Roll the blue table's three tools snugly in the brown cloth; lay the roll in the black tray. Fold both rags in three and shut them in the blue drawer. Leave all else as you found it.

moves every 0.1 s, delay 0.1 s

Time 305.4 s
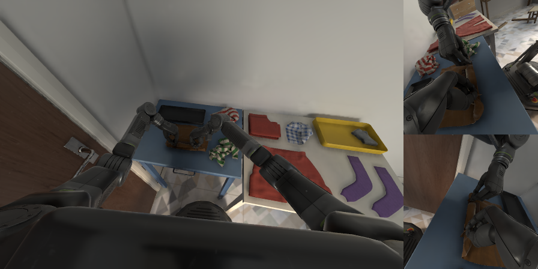C555 R494665344494597475407504537000t516546622i520556625m503548622r489543556l478541551e565611287 L459665351497597474400496497000t524450621i526439627m505459618r490457556l478458551e426613291 E505555

R503501512499500500500 L503500512499500500500
R503502512 L503500512
R503501512499500501500 L503500512
R504502510 L503500512500500500500
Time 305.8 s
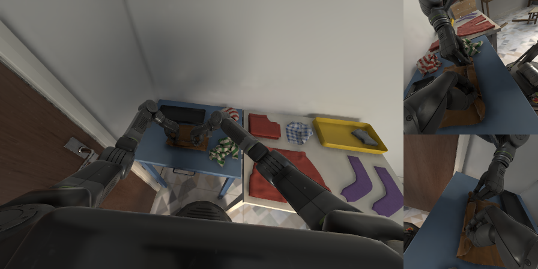C555 R494666348494596474407505537000t516546622i520556625m503548622r489543556l478541551e562608289 L460666356497596473400496497000t524450621i526439627m505459618r490457556l478458551e428610295 E505555

R503502510500501500500 L503501510
R503504508501501500500 L503503509501500500500
R503505508502500499500 L502505508502500500500
R503505508 L502505508503500500500
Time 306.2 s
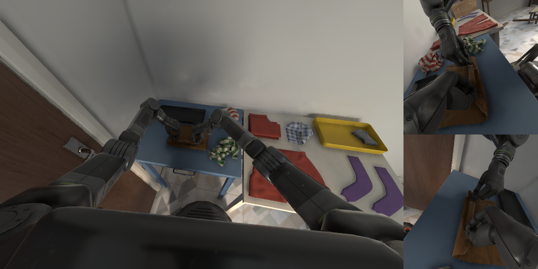C555 R496667352493596473408504538000t516546622i520556625m502548622r489543556l478541551e559606292 L460667360497596473400496497000t524450621i526439627m505459618r490457556l478458551e431605301 E505555

R501505509503500500500 L503505509
R502505508 L502504508502500500500
R502503505e496493505 L502502505
hold
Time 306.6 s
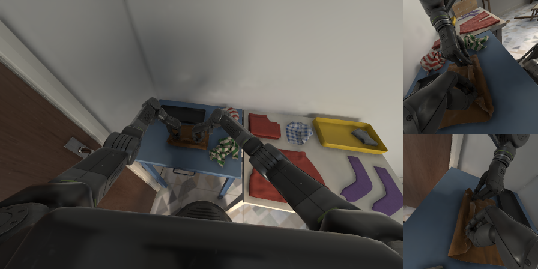C555 R496670356494597476407503538000t516546622i521556625m502548622r489543556l478541551e556604294 L461669364497597476400497497000t524450621i526439627m505459618r490457556l478458551e435601305 E505555

Lt496476486
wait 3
L500498499
L499495499500500500500
L497495499t495487492i495517493m500495502r500501502l500501501
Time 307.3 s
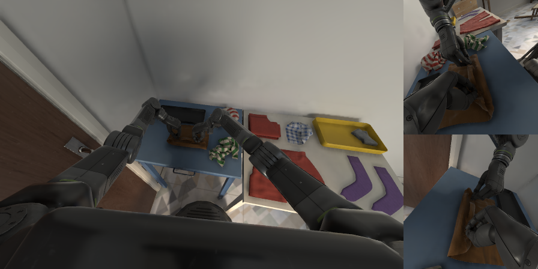C555 R496670357494597476408503538000t516546622i521556625m502548622r489543556l478541551e556603295 L461669364497597476400497497000t524450621i526439627m505459618r490457556l478458551e435601306 E505555

L497497499t492508501i497504497m502484506r500504504l500501503
L497498499t492523504i498494499m501475507r500502508l501502506
L497498499t493526504i500493499m500478505r500501507
L497498499t496521502i500492500m499484502
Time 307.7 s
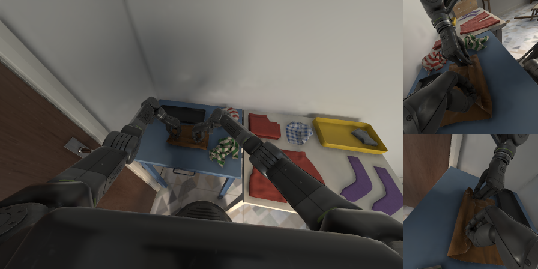C555 R496670356494597476408503538000t516546622i521556625m502548622r489543556l478541551e556603295 L460668364498597476400497497002t518458622i523439625m507444623r490460561l478460554e434601305 E505555

L497498499t499507501i500497500m500495501r500500502l500500502
L497498499
L497498499t500498500m500502500r500500501l500500502
L498499499
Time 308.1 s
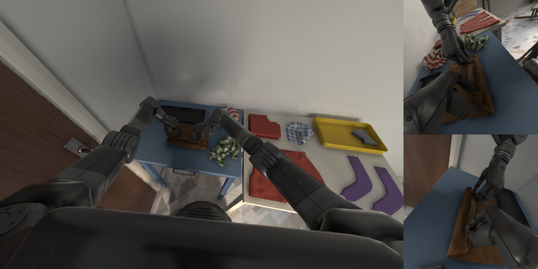C555 R496670356494597476408503538000t516546622i521556625m502548622r489543556l478541551e556603295 L458668364498597476400497497030t515476625i523431625m506430626r490460565l478461558e433600305 E505555

L498499499
L498498499
L498496499501500500500
L497492498504497500500
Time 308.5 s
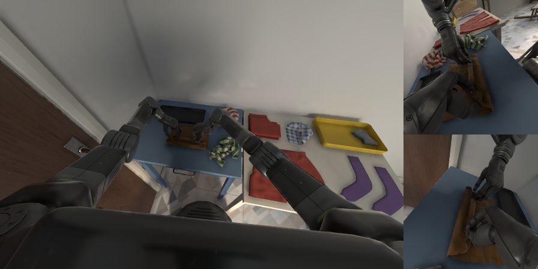C555 R496670356494597476408503538000t516546622i521556625m502548622r489543556l478541551e556603295 L457668364498597476400497497028t515475624i523431625m506431625r490460566l478461560e433600306 E505555

L496488495507493500500
L495485492510490500500
L495483491511490500500
L495482492512490500500
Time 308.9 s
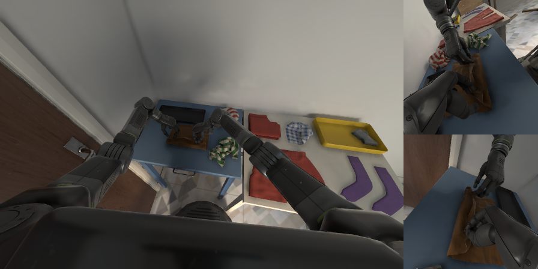C555 R496670356494597476408503538000t516546622i521556625m502548622r489543556l478541551e556603294 L456665364499599484401497489028t515475624i523432625m506432625r490460566l478461560e426608296 E505555

L495482493512489500500
L497486494509491500500
hold
L500497499
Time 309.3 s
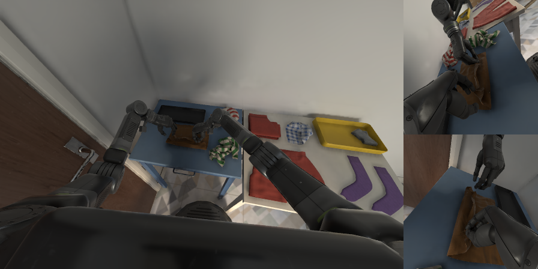C555 R496670356494597476408503538000t516546622i521556625m502548622r489543556l478541551e556603295 L453659362500600499403500475028t515475624i523432625m506432625r490460566l478461560e420616284 E505555

hold
hold
hold
R502497501
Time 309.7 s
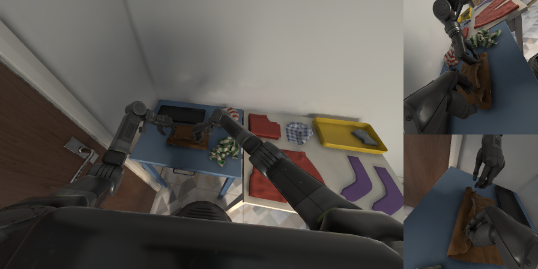C555 R496670356494597476408503538000t516546622i521556625m502548622r489543556l478541551e556603295 L453658362500600500403500474028t515475624i523432625m506432625r490460566l478461560e419616283 E505555

R504495502m503492495
R504494503t502516492i501488495m503497498r500499502l500500501
R505496501t500496500i502501499m503510502r500499504l500499503
R504498499t499482503i502511500m503519504r500500506l500499505
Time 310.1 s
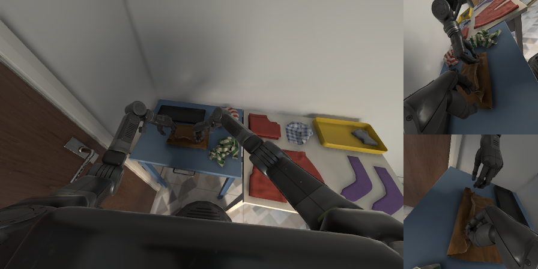C555 R497669357494597476408503538000t517546622i522557626m503548622r490542557l478541551e556602295 L453658362500600500403500474028t515475624i523432625m506432625r490460566l478461560e419616283 E505555

R505499498t497478503i500512500m502520503r500499504
R504499498t498482502r500500502
R505498499t499493500i500503500m500504500r500500502l501500502
R504498499t500499500r500500502
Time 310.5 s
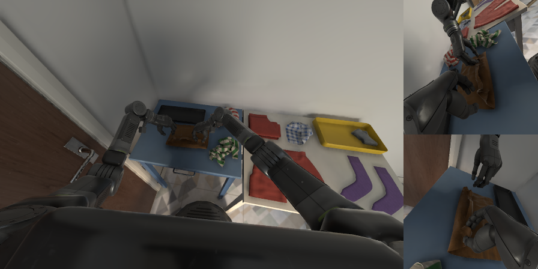C555 R499669357494597476408503538027t515526624i523568625m506569625r490541562l478540556e557602295 L453658362500600500403500474028t515475624i523432625m506432625r490460566l478461560e419616283 E505555

R505498499m500499500r500500502
R504499499r500500502l500500501
R504499499
R504498498r500499501l500499501
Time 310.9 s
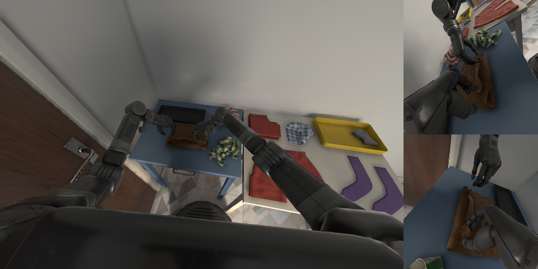C555 R500669357494597476408503538029t515525624i523569625m506569625r490541564l478540558e559603295 L453658362500600500403500475028t515475624i523432625m506432625r490460566l478461560e419616283 E505555

R504496498501500499500 L502498499501499500500t500503500i500498500m500497500
R505491497503503498500r500499501e519504496 L504496498501493500500t500508500i500492500m500492500
R506484495506506498500l501500501e531507491 L507493496500486500500t500513500i500487500m500487500
R508480492508508498500e535509487 L508492494500482500500t500516500i500484500m500484500
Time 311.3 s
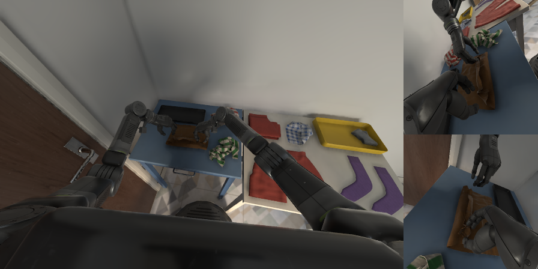C555 R501667357495597478408504539028t515525624i523569625m506569625r490540566l478539559e562603294 L454658362500600500404500471035t515478625i523428625m506428625r490460566l478461560e419617282 E505555

R508477492509508497500 L509490495500480500500t500513500i500487500m500487500
R508479492509508497500 L508492495500481500500
R507479494509508497500 L508492496500481500500
R506480493508508497500 L508492496500481500500
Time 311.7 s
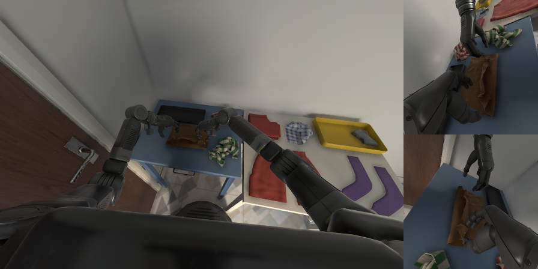C555 R504661356497599488412503548028t515525624i523569625m506569625r490540566l479539560e575607289 L456655360500600500413500451067t514493625i524412626m506412626r490460566l478461560e420621276 E505555

R507479493508508497500 L509492496501481500500
R512483489505509498500 L510494495500481500500
R518488486502511499500 L511495494500482500500
R521492484500513500500 L513495494500482500500
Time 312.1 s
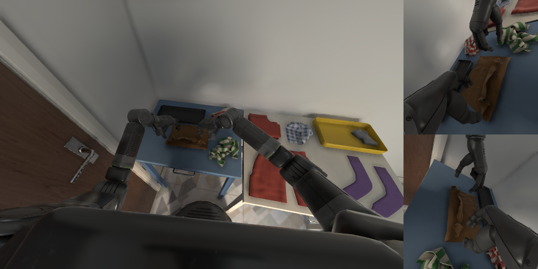C555 R507652353500600500419500559028t515525624i523569625m506569625r490540566l479539560e582608285 L460653359500600500431500428070t514495625i523411626m506411626r490460566l478461560e424625271 E505555

R522492484500513500500 L513496493500482500500
R521492484500513500500 L513496494500482500500e514508490
R521491484500513500500 L512497493500482500500e508505492
R520492485500512500500 L512497494500483501500e503503495
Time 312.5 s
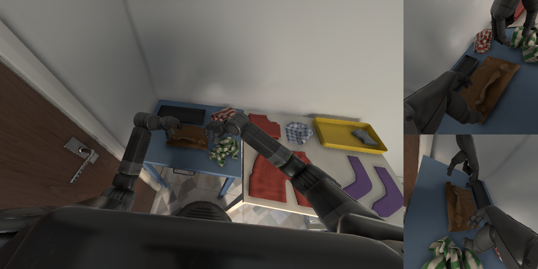C555 R515649347500600500431500572028t515525624i523569625m506569625r490540566l479539560e590610278 L464651357501600500451500413070t515495625i523411626m506411626r490460566l478461560e430628266 E505555

R521491484500512500500 L512496494500482500500e502501496
R520492484500512500500 L512497494500482500500e503501498
R520492485500512500500 L512497494500483500500e503501499
R513495490499508500500 L508498496500489500500e503501500
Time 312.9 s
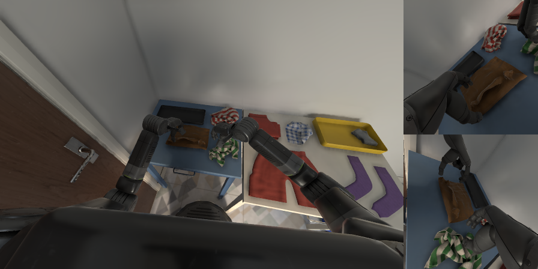C555 R523646341500600501444499583028t515525624i523569625m506569625r490540566l479539560e596612271 L469650355500600500473500404070t515495625i523411626m506411626r490460566l478461560e431629265 E505555

hold
hold
R499499500500500499500
hold
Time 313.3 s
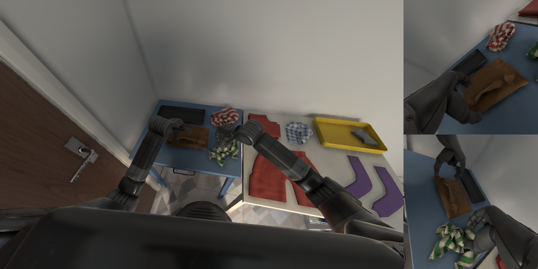C555 R527645339500600500450500587028t515525624i523569625m506569625r490540566l479539560e598612268 L471650354500600500483500402070t515495625i523411626m506411626r490460566l478461560e432629265 E505555

L500499499
Lt500501500i500499500
Lt500504500i500495500m500497500r500501505l501501501
Lt500510500i499490500m499492500r499499524l502503513
Lt501514499i498489500m498487500r498473549l499491538
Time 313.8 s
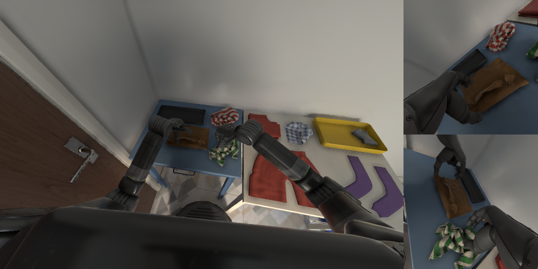C555 R527645339500600500450500587028t515525624i523569625m506569625r490540566l479539560e598612269 L471650354500600500482500402073t514497625i524409626m506410626r490460568l479461560e432629265 E505555

Lt501512499i498490499m498487500r497442548l493459546
Li499494499r499443527l492436526
Li499497499r500467506l493449503
Lr500484498l500477494
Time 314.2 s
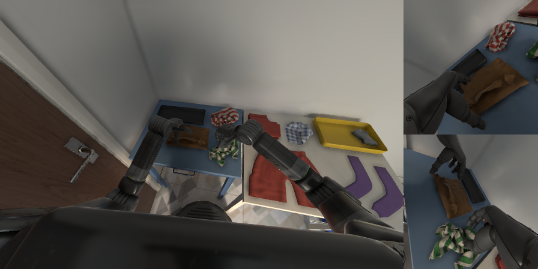C555 R527645339500600500450500587028t515525624i523569625m506569625r490540566l479539560e598612269 L471650354500600500482500402096t515511623i522395625m504395626r487410624l473422610e432629265 E505555

Lr500491498l500492496
hold
L500500499l500497498
L502501497
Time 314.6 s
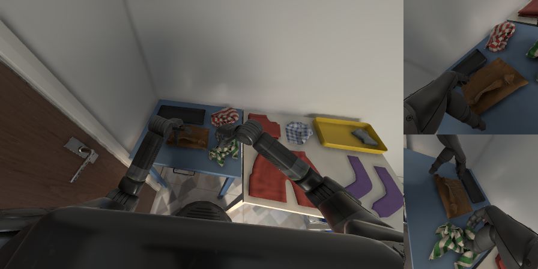C555 R527645339500600500450500587028t515525624i523569625m506569625r490540566l479539560e598612269 L471650354500600500482500402096t516512623i521394624m504394626r488394622l472397603e432629265 E505555

L504502496
L505502496
L504502496
L504503496e497500499
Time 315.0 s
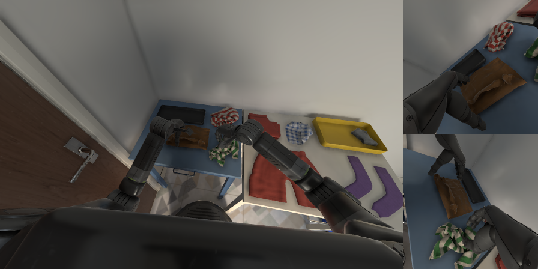C555 R527645339500600500450500587028t515525624i523569625m506569625r490540566l479539560e598612269 L472651353500600500482500402096t516512623i521394624m504394626r488394622l473399604e432629264 E505555

L504503496e495499499
L504503496e495499500
L504502496e497499499
L504502496e497500499
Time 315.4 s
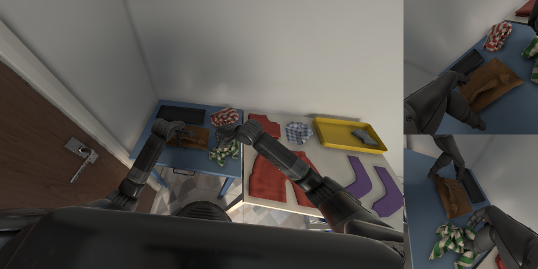C555 R527645339500600500450500587028t515525624i523569625m506569625r490540566l479539560e598612269 L474652352500600500482500402096t516512623i521394624m504394626r488393622l473399604e431629264 E505555

L504502496e497500499
L504503496e498500499
L504503496
L504503496
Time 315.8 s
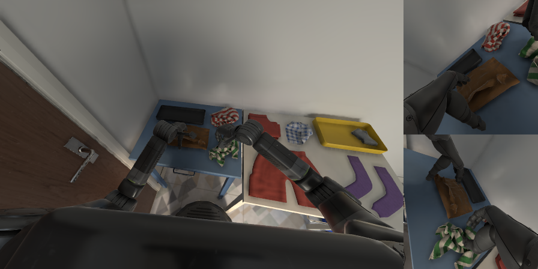C555 R527645339500600500450500587028t515525624i523569625m506569625r490540566l479539560e598612269 L475653350500600500482500402096t516512623i521394624m504394626r488393622l473399604e430629263 E505555

L504503496
L504502496
L504502496
L504502496
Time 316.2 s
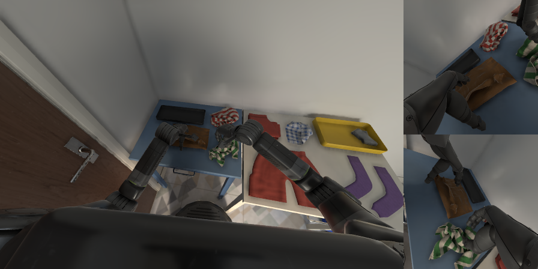C555 R527645339500600500450500587028t515525624i523569625m506569625r490540566l479539560e598612269 L477655349500600500482500402096t516512623i521394624m504394626r488393622l473399604e431629262 E505555

L504503496
L504503496
L504503496
L504502496
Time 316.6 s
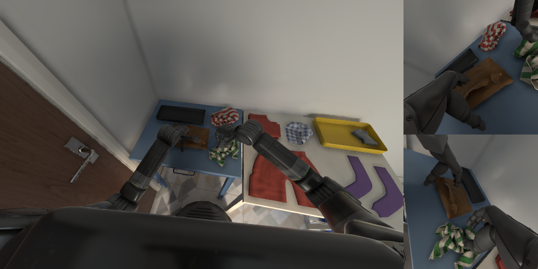C555 R527645339500600500450500587028t515525624i523569625m506569625r490540566l479539560e598612269 L478656348500600500482500402096t516512623i521394624m504394626r488393622l473399604e432630261 E505555

L504502496
L504502496e499500499
L504503496e497500500
L503503496e496499501
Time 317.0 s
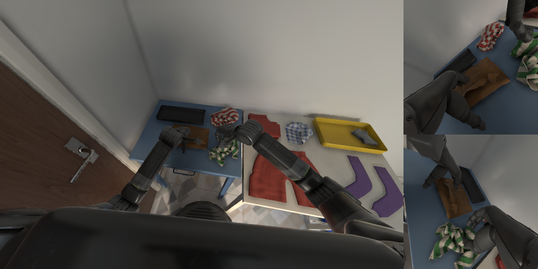C555 R527645339500600500450500587028t515525624i523569625m506569625r490540566l479539560e598612269 L480658346500600500482500402096t516512623i521394624m504394626r488393622l473399604e432630260 E505555

L504503496e497499501
L504502497e497499501
L504503496e498499501
L504503496e499500500
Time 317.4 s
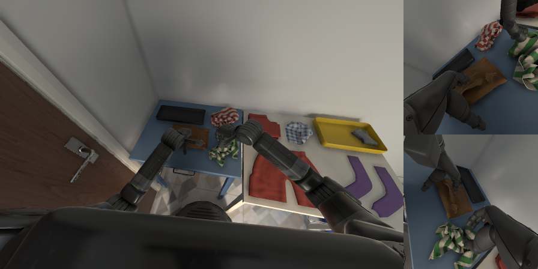C555 R527645339500600500450500587028t515525624i523569625m506569625r490540566l479539560e598612269 L482659345500600500482500402096t516512623i521394624m504394626r488393622l473399604e431630260 E505555

L504503496
L504503496
L504502496
L504502496
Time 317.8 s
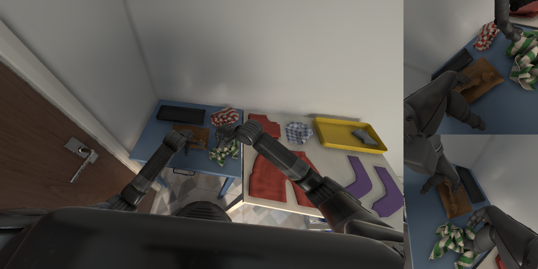C555 R527645339500600500450500587028t515525624i523569625m506569625r490540566l479539560e598612269 L483660344500600500482500402096t516512623i521394624m504394626r488393622l473399604e431630260 E505555

L504502496
L504503496
L504503496
L504503496
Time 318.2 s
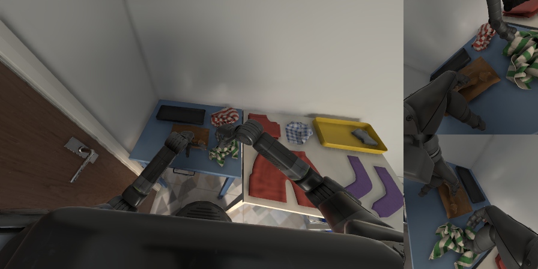C555 R527645339500600500450500587028t515525624i523569625m506569625r490540566l479539560e598612269 L485662342500600500482500402096t516512623i521394624m504394626r488393622l473399604e432630259 E505555

L504502496
L504502497
L504503497500500501500
L504503496e499500500
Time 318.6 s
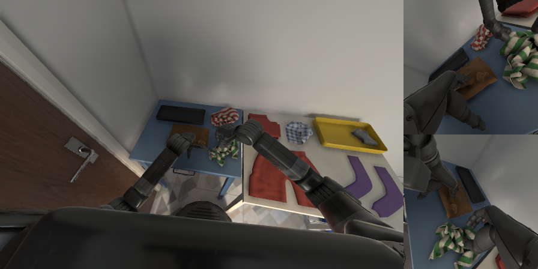C555 R527645339500600500450500587028t515525624i523569625m506569625r490540566l479539560e598612269 L487663341500600500482500402096t516512623i521394624m504394626r488393622l473399604e433631258 E505555

L504503495e497499501
L503503496e496499501
L502504498e496499502
L501505499e495499503
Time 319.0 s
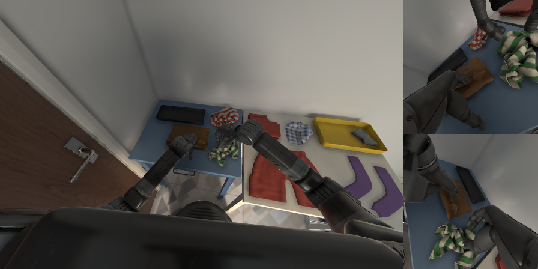C555 R527645339500600500450500587028t515525624i523569625m506569625r490540566l479539560e598612269 L488664340500600500482500402096t516512623i521394624m504394626r488393622l473399604e432631258 E505555

L500505500e495498503
L500505500
L499505500
L499504501
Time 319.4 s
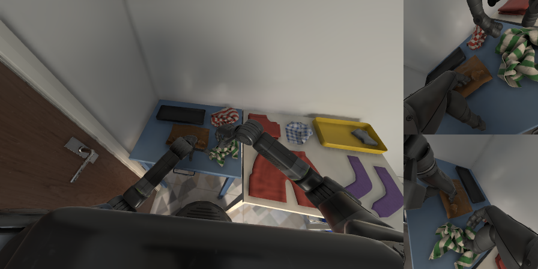C555 R527645339500600500450500587028t515525624i523569625m506569625r490540566l479539560e598612269 L489667340499600500482500402096t516512623i521394624m504394626r488393622l473399604e431630259 E505555

L500502503
L501500506
L501499506
L501499506
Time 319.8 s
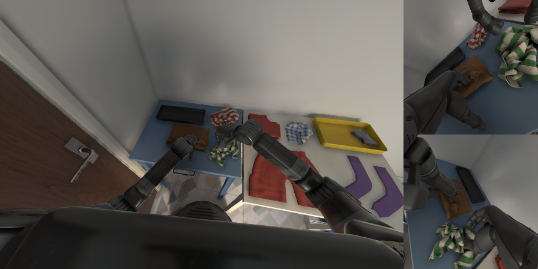C555 R527645339500600500450500587028t515525624i523569625m506569625r490540566l479539560e598612269 L489668341499600500482500402096t516512623i521394624m504394626r488393622l473399604e431630259 E505555

L501499506
L501500506
L501500506
L501500506
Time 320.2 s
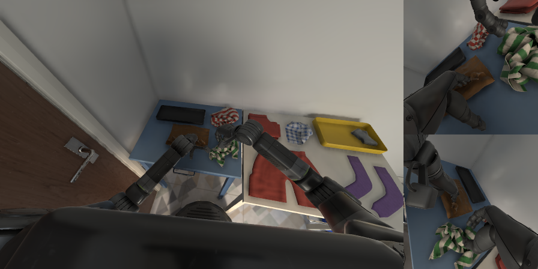C555 R527645339500600500450500587028t515525624i523569625m506569625r490540566l479539560e598612269 L489668343500600500482500402096t516512623i521394624m504394626r488393622l473399604e432630261 E505555

L501499506
L501499505
L501499505
L501500505
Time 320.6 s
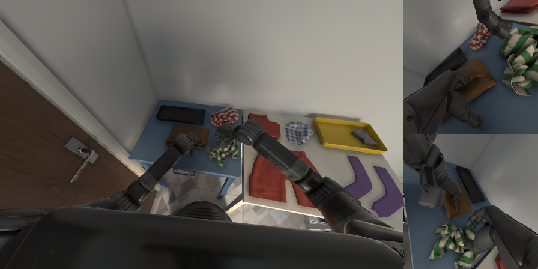C555 R527645339500600500450500587028t515525624i523569625m506569625r490540566l479539560e598612269 L490668346500600500482500402096t516512623i521394624m504394626r488393622l473399604e433630263 E505555

L501501506e499498507
L500502505e497498508
L500502505e496497508
L500502505e498497507
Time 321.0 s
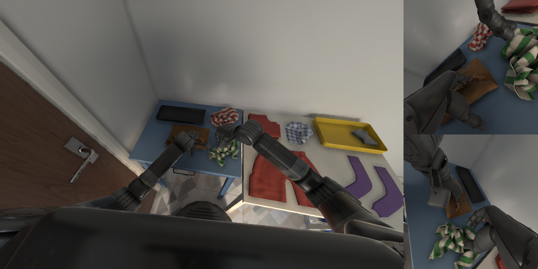C555 R527645339500600500450500587028t515525624i523569625m506569625r490540566l479539560e598612269 L490669348499600500482500402096t516512623i521394624m504394626r488393622l473399604e433629266 E505555

L501502505e498497507
L501503505e498498507
L501502505e499498506
R499499499 L500502505
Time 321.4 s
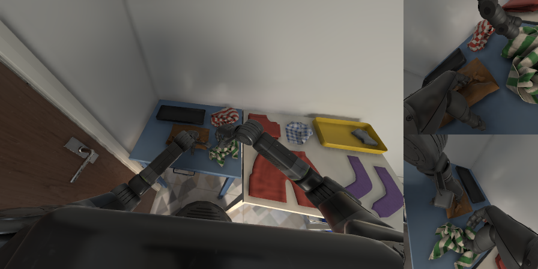C555 R527645339500600500450500587028t515525624i523569625m506569625r490540566l479539560e598612269 L491670350500600500482500402096t516512623i521394624m504394626r488393622l473399604e432628268 E505555

L500503504
L501504504
L501503503
hold
